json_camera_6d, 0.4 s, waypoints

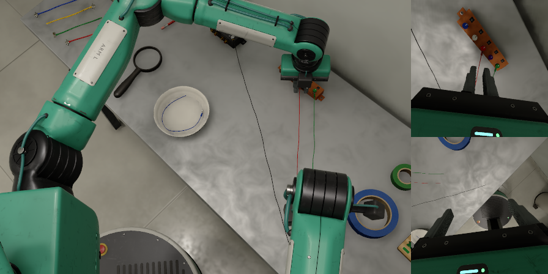R 188 164 821, 10 38 92, 8 92 -39, 110. L 246 -126 1121, 11 39 91, 99 5 -14, 14. Camera 1062, -10 -38 -92
{"right": {"position": [0.188, 0.164, 0.821], "rotation": [0.992, -0.112, -0.060, 0.080, 0.916, -0.393], "gripper": 0.110}, "left": {"position": [0.246, -0.126, 1.121], "rotation": [0.094, -0.920, 0.381, 0.990, 0.045, -0.135], "gripper": 0.014}}

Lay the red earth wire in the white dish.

{"right": {"position": [0.189, 0.164, 0.821], "rotation": [0.992, -0.112, -0.061, 0.080, 0.917, -0.392], "gripper": 0.110}, "left": {"position": [0.249, -0.113, 1.152], "rotation": [0.094, -0.920, 0.381, 0.990, 0.045, -0.136], "gripper": 0.014}}
